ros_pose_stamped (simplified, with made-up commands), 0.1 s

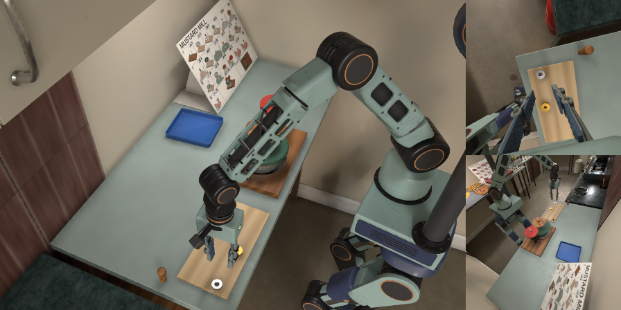R 346 408 104, 0 0 -100, 98 18 0, 44. Base. Camera 12 888 1070, 37 -59 -72, -85 -53 0
pose: {position: {x: 0.3462, y: 0.4083, z: 0.1038}, orientation: {x: 0.641, y: 0.768, z: 0.001, w: 0.001}}
gripper: {position: 0.0439}
base: {forward: 0.0000, left: 0.0000, turn_left: 0.000}

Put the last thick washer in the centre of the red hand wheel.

pose: {position: {x: 0.3395, y: 0.4359, z: 0.0818}, orientation: {x: 0.641, y: 0.768, z: 0.007, w: 0.000}}
base: {forward: 0.0000, left: 0.0002, turn_left: 0.000}
